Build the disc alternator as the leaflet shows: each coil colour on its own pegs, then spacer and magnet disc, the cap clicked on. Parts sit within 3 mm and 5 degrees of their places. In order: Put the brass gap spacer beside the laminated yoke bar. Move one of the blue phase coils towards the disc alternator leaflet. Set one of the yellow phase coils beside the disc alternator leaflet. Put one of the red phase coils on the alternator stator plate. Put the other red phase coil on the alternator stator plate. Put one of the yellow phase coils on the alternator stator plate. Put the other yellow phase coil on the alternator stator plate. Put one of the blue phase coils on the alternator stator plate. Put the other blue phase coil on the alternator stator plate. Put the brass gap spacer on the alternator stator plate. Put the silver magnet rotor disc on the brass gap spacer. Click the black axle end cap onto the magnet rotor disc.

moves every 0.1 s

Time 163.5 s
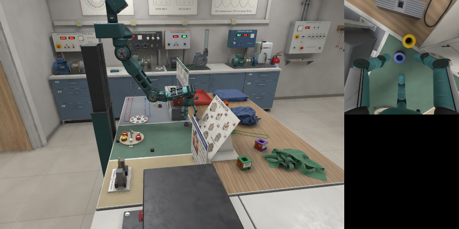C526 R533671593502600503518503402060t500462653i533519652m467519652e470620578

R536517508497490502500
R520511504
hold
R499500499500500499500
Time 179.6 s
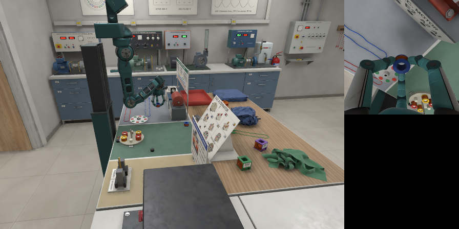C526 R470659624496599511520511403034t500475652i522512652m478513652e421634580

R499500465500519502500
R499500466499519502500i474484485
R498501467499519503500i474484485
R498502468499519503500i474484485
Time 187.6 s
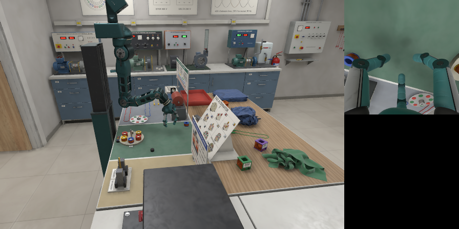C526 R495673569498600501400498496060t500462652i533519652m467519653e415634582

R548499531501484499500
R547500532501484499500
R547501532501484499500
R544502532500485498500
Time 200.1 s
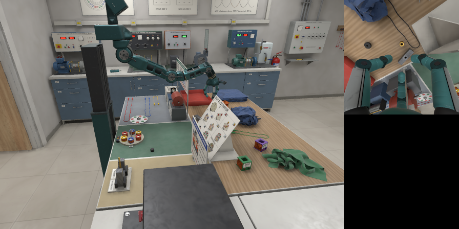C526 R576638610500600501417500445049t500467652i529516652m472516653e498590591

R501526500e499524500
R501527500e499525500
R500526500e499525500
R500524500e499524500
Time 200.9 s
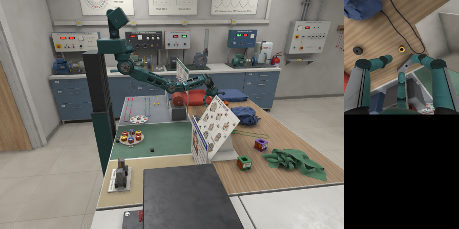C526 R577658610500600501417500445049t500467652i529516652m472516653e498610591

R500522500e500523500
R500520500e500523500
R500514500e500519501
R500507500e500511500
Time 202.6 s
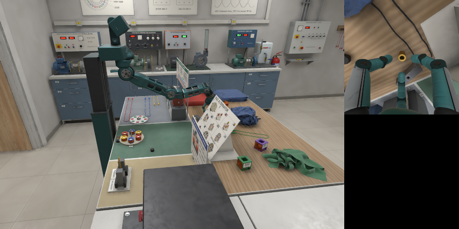C526 R577675610501600500417500445049t500467652i529516652m472516653e497622591

R499521499
R499525499t500504500i496498500m505497500
R501520500t500504500i496498500m505497499
R500514500t500504500i496498500m505497500
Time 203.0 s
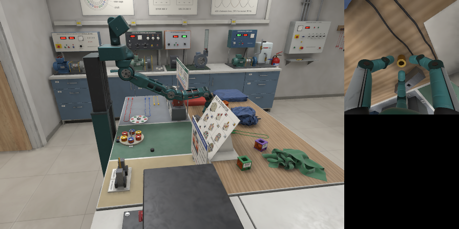C526 R576683610500600500417500445038t500472652i524514652m477513653e496623591

R500508500t500504500i496498500m505497500
R500504500t500504500i496498500m504498500
Rt500504500i496498500m505497500
Rt500504500i496498500m505497500
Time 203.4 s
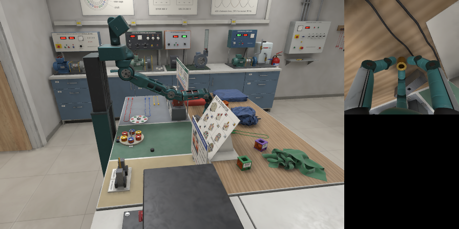C526 R576686610500600500416500445027t500477652i520511652m483510653e496623591

Rt500504500i496498500m505497500
Rt500504500i496498500m505497499
Rt500499500i498499500m501499499
Rt500507497i490494495m511494494
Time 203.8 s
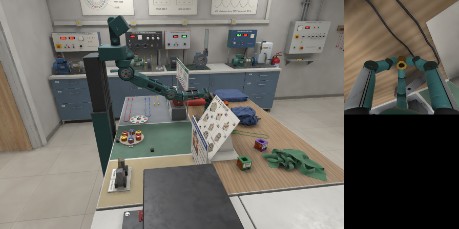C526 R576685610501600500417500445022t500479653i517510653m485508653e496623591

Rt500515492i481489488m520488487
Rt500516492i481489488m520488487
R500498500t500515493i483490490m518489489
R500496500
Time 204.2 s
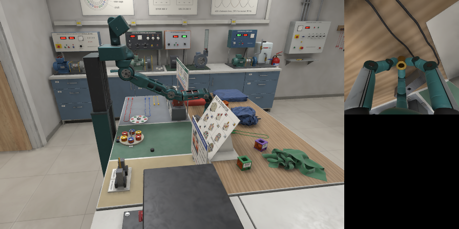C526 R577685610501600500417500445018t500481652i516509652m487507652e496623591

R499489500
R498482500500499500500i483490490
R493471501500498500500
R486464500499497499500i482489489m519489488
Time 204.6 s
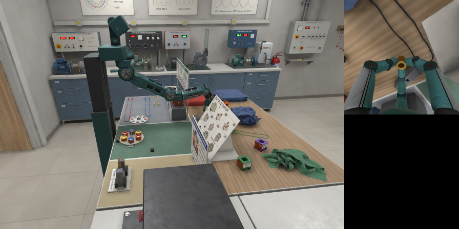C526 R575676610501600500418501443018t500481652i516509652m487507652e495625591

R474462499498496498500t500517491i479488487m521487486
R464464498498495498500t500520490i477486485m523486484
R458469494498495498500t500521489i476485484m524485483
R457472489497497499500
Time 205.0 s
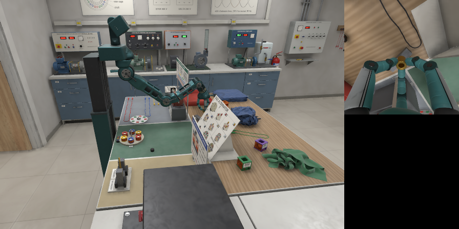C526 R560662608506600497422503438018t500481652i515509652m487507652e487636590

R459477480498500500500t500520489i476485484m524485483
R462480472499503500500
R466487464500507501500
R469492459500510502500
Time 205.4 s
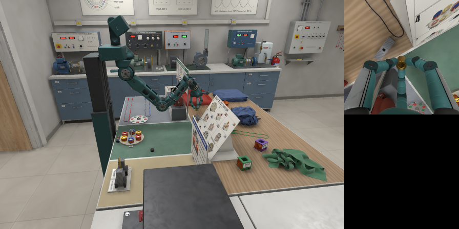C526 R545655596507600496418503443018t500481652i515509652m488507652e481643585

R474497454501513502500
R479501452502515503500
R486506453503515503500
R492509458503514503500
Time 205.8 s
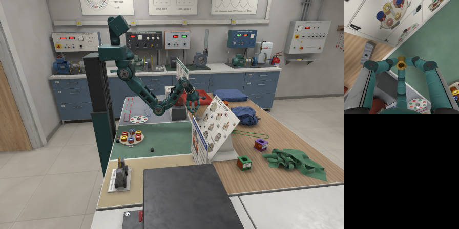C526 R537656577503600498408502461018t500481651i515509652m488507652e476647576

R497509468502512503500
R499507478501509503500i476485484m524485484
R500504489i476485484m523485484
Ri476485484m523485484
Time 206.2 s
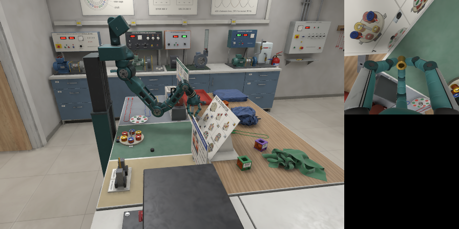C526 R537658569500600500404500471018t500481652i515509652m488507652e475648571

Ri476485483m523485483
Ri476485483m523485483
Ri476485483m523485483
Ri477485484m523485484 B495500499
Ri477485484m523485484 B486500497
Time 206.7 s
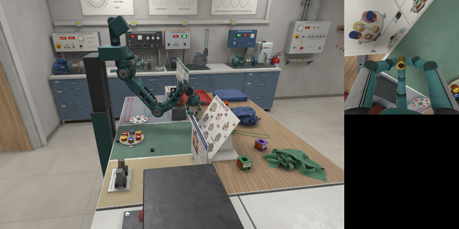C526 R536659569500600500404500471018t500481652i515509651m488507652e474648571

Ri477484484m523485484 B475500495
Ri477484484m523485484 B465500493
Ri477484484m523485484 B455500492
Ri477484484m523485484 B447501490
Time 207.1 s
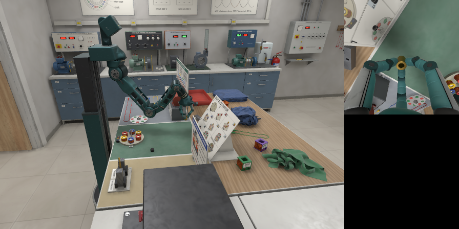C526 R520658564500600500404500472018t500481652i515509651m487507652e461648569

Ri477484484m523485484 B441501488
Ri477484484m523485484 B436501488
Ri477484484m523485484 B432501489
Ri477484484m523485484 B429501488
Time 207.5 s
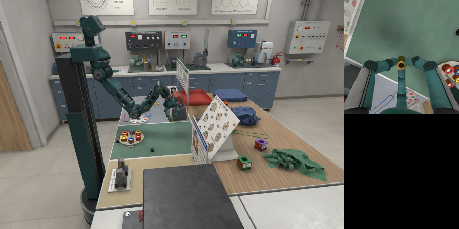C526 R493658557500600500403500476018t500481652i515509651m487507652e434648564

Ri477484484m523485484 B429501488
Ri477484484m523485484 B430501488
Ri477484484m523485484 B432501488
Ri477484484m523484484 B436501489
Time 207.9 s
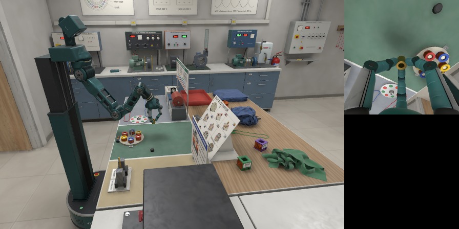C526 R463658551500600500402500480018t500481652i515509651m487507652e405648560

Ri477484484m523484484 B442501490
Ri477484484m523484484 B450500491
Ri477484484m523484484 B459500493
Rt500521489i477484484m523484484 B468500494
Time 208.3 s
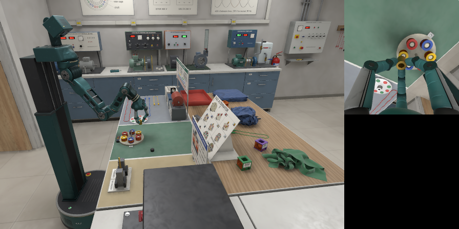C526 R442658548500600500402500482018t500481652i515509651m487507652e383648558

Ri477484484m523484484 B478500495
Ri477484484m523484484 B488500498
Ri477483484m523484484
Ri477483484m523484484
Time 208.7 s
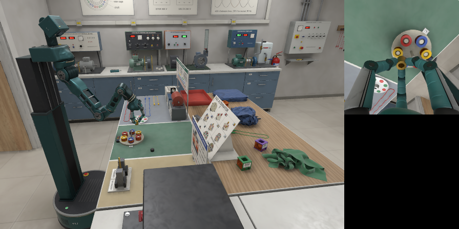C526 R438658547500600500402500482018t500481652i515509652m487507652e377648557

Ri477483484m523484484
Ri477483484m523484484
Ri477483484m523484484
Ri477483484m523484484
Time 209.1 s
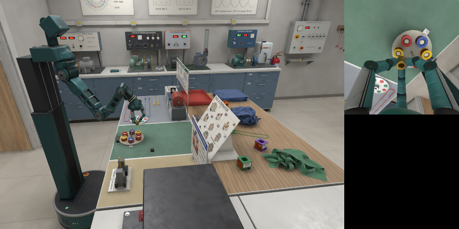C526 R438658547500600500402500483018t500481652i515509652m487507652e377648557

Ri477483484m522484484
Ri477483484m522484484
Ri477483484m522484484
Ri477483484m522484484
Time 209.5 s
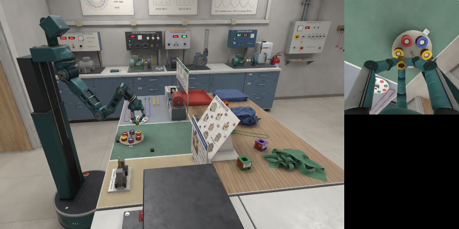C526 R438658547500600500402500483018t500481652i515509652m487507652e377648557

R498500500i477483484m522484484
R494502498500501500500i478483484m522484484
R488504495500502500500i478483484m522484484
R481506492500503500500i478483484m522484484
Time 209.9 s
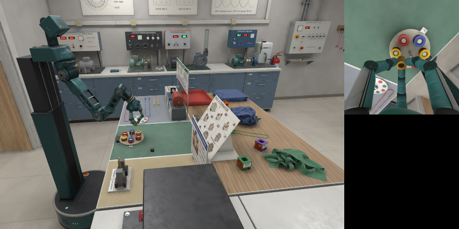C526 R435659545500600500401500484018t500481652i515509651m487507652e375649557

R477507491500504500500i478483484m522484484
R480507493500504500500i478483484m522484484
R487506496i478483484m522484484
R494503498i478483484m522483484
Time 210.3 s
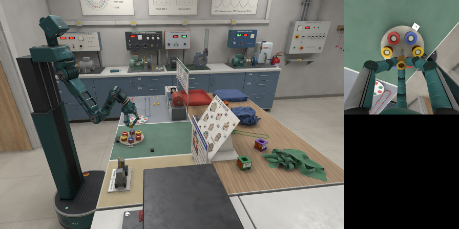C526 R428662543500600500401500489018t500481652i515509651m487507652e369653556

Ri478483484m522483484
Ri478483484m522483484
Ri478483484m522483484
R500501500i478483484m522483484
R499504500i478483484m522483484
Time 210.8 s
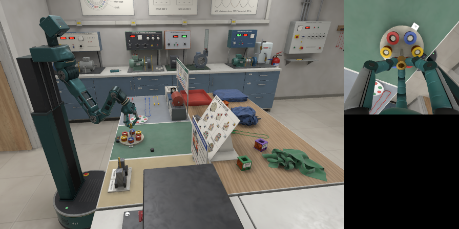C526 R428662543500600500401500488018t500481652i515509651m487507652e368653556

R499508501i478482484m522483484
R499510501i478482484m522483484
R499512500i478482484m522483484
R499515500i478482484m522483484
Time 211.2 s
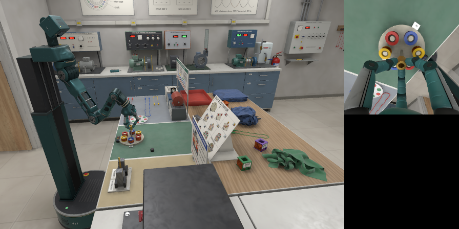C526 R427666543500600500401500488018t500481652i515509651m487507652e366655557

R500518500i478482484m522483484
R500521500i478482484m522483484
R500523500i478482484m522483484
R500523500i478482484m522483484
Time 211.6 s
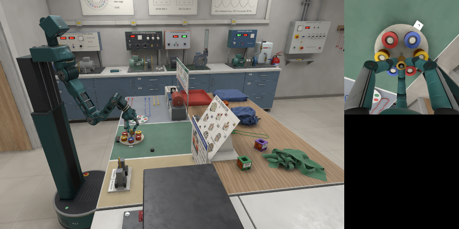C526 R427675543500600500401500488018t500481652i515509651m487507652e361658559

R501520500i478482484m522483484
R501515500i478482484m522483484
R500510500i478482484m522483484
Ri478482484m522483484
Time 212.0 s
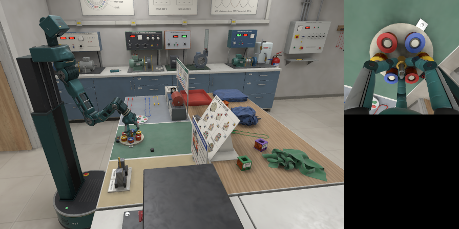C526 R427682543500600500401500488018t500481652i515509651m487507652e358659560

Rt500521488i478482484m522483484
Ri478482484m522483484
Ri478482484m522483484
R501500500t500515493i484487490m516488490
Rt500504498i495496497m505496497
R501499500t500499500i501500500m499500500
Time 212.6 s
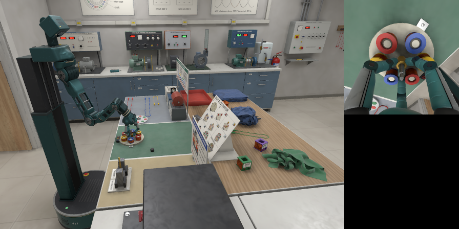C526 R427682543500600500401500488019t500481652i516509652m487508652e357660560

R501498500t500499500
R500496500t500498500i501501500m499501500
R499490501t500498500i501501500m499501500
R497484505500499500500t500494500i505503499m493504499
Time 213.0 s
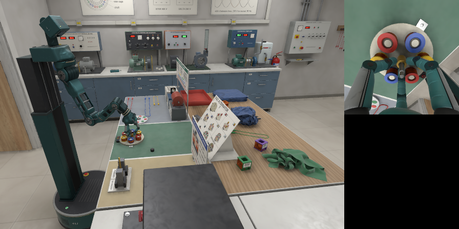C526 R427680543500600500401500488024t500478652i518510652m485509653e358659560

R492484518500495500500t500488500i510506500m487508499
R487487532500491499500t500489501i510506501m487507500
R486491543500489499500
R488494549499488500500i504502500
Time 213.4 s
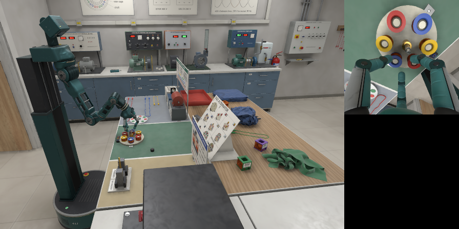C526 R423674555502600499402502478048t500467653i528516653m472516652e357660564

R493497551499486501500
R499498551500486500500
R503499551501486500500
R505500551501485500500
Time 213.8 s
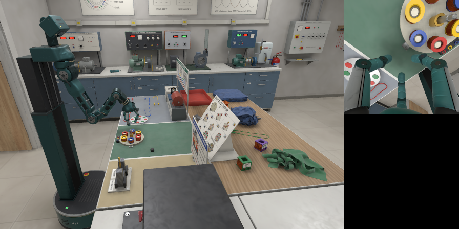C526 R421673576502600498409501459051t500466653i529517652m471517652e356661571

R506499551501485501500
R506499552500485501500
R507500552500485500500
R508501550501485500500
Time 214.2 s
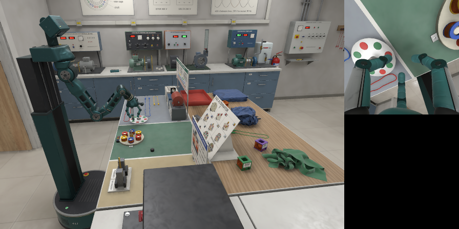C526 R424673597501600498420500440051t500466653i529517652m471517652e360659579

R509502547501486500500
R510503541501488501500
R509504532502491501500
R507504521502494501500
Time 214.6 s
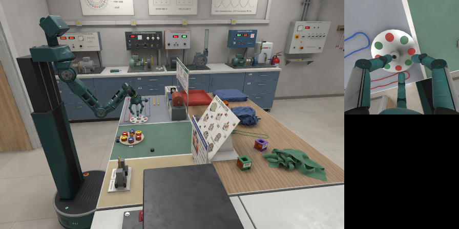C526 R427675615500600499432499427051t500466653i529517652m471517652e365656585

R504502510501497500500
hold
hold
R499500500
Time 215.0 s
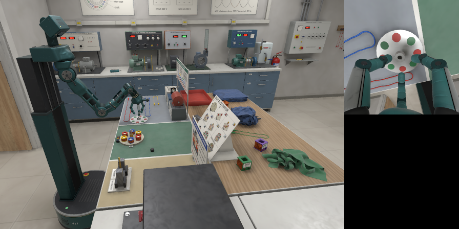C526 R428675617500600500434500425051t500466653i529517652m471517652e366655586

R500502501t500504500i498499500m503498500
R500512503t500506500i496498500m504498500
R500521505t500506500m504498500
R500524503t500506500i496498500m504498500
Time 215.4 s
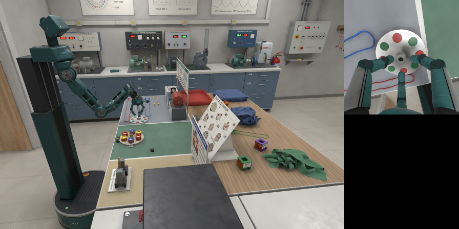C526 R428680619500600500433500425043t500472653i527515652m474515652e364656586

R500520501t500506500i496498500m504498500
R500514500t500506500i496498500m504498500
R500508500t500506500i496498500m504498500
R500504500t500501500i496498500m504498500
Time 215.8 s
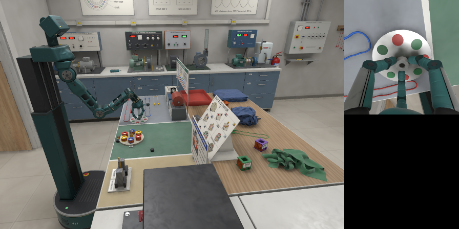C526 R428686619500600500433500425032t500478653i522513652m478512652e361658585

Ri496498500m504497500
Ri496498500m502499500
Rt500508497i494496497m506496497
Rt500517493i484491492m516491491
Rt500524488i476486485m525485484
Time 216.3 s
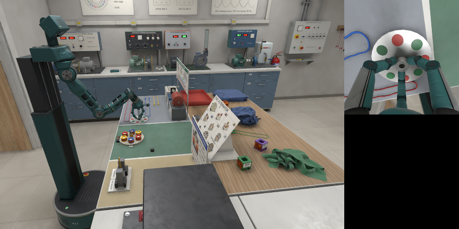C526 R428686619500600500433500425027t500479653i520511652m481511652e361658585

Ri475485484m525485484
R500498499
R500495499
R500488498i476486485
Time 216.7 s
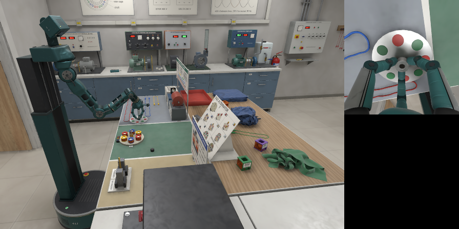C526 R428686619499600500434500425026t500480652i519511652m482511652e361658585

R500480494500501499500
R500476481500506499500
R500476466500510500500
R499478455500513500500
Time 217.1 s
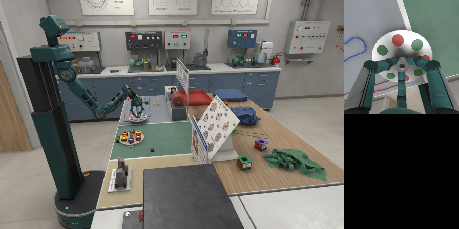C526 R428677609500600500427500432026t500480652i519511652m482511652e363657583

R499479450500514500500
R499480448499514500500
R500480449499514500500
R500480450499515499500
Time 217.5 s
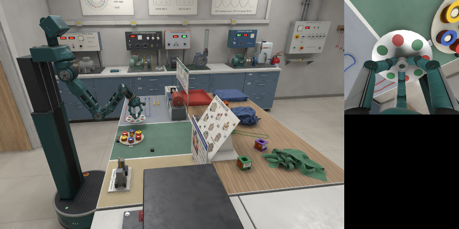C526 R428669588501600500414501449026t500480652i519511652m482511652e365657576

R500480449500515499500
R500480449500514500500
R500482448499514501500
R500484448499514500500
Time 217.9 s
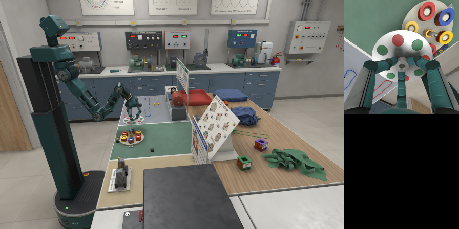C526 R429662566501600500405501468026t500480652i519511652m482511652e368655567

R499489449500514500500
R498496451500513501500
R497502455500512501500
R498506466500509501500
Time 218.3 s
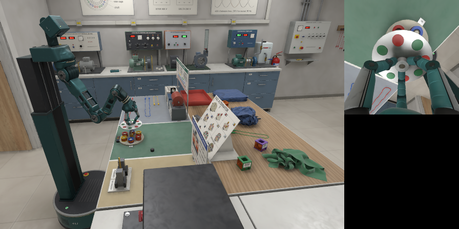C526 R428661546500600500401500485026t500480652i519511652m482511652e369653558

R498507478500506500500
R499505491
R499501498
Ri476485485m524485485
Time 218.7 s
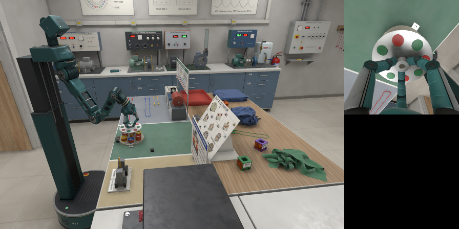C526 R428663543500600501401500489026t500480652i519511652m482511652e368654556

hold
R500499500i476485485m524485485
R500502500i476485485m524485485
R500506501i476485485m524485485
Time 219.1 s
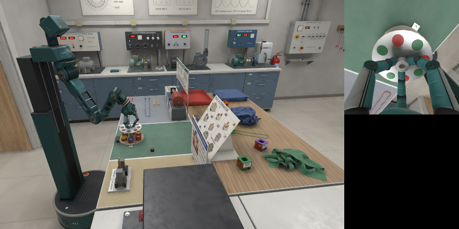C526 R428664543500600500401500489026t500480652i519511652m482511652e367654556

R500508501i476485485m524485485
R500509501i476485485m524485485
R500511500i476485485m524485485
R500513500i476485485m524484485
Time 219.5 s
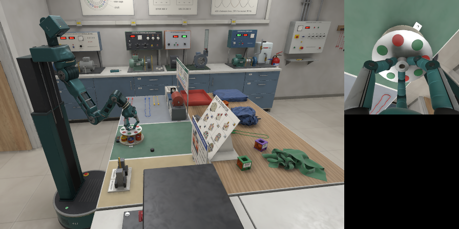C526 R428669543500600500401500489026t500480652i519511652m482511652e365656557

R499514500i476484485m524484485
R499514500i476484485m524484485
R500511500i476484485m524484485
R500507500i476484485m524484485
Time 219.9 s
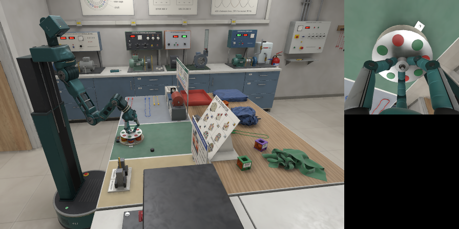C526 R428675543500600500401500489026t500480652i519511652m482511652e362658559

Ri476484485m524484485
Ri476484484m524484484
Ri476484485m524484485
Ri476484485m524484485
R500500500t500515493i483488490m517488490
R500499500t500505498i495496498m505496498
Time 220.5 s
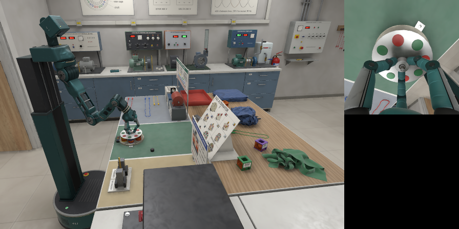C526 R428676543500600500401500489026t500480652i519511652m482511652e361658559

Rt500499500i501500500m499500500
R500498501t500499500
R500496500t500498500i501501500m499501500
R500489500t500498499i501501499m499501499
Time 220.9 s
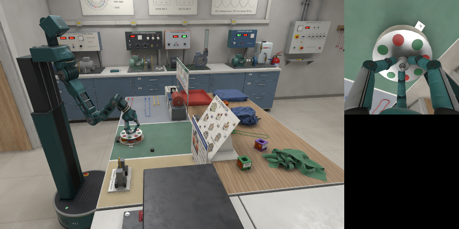C526 R428675543500600500401500489031t500478653i522512652m480512652e361658559

R503482498t500493500i505503500m495503500
R514479491500501501500t500492500i506504500m494504500
R525481482500502501500i504502500
R534491474500502501500i501501500
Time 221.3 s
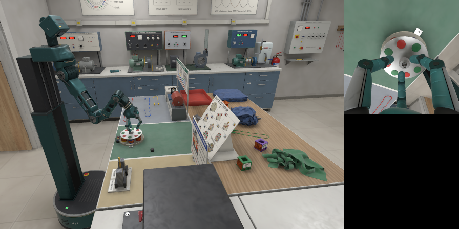C526 R433667539500600500400500490044t500470653i526515652m474515652e370653555

R538502469500503501500
R539510466500503500500
R538513465500503499500
R537514465500502499500
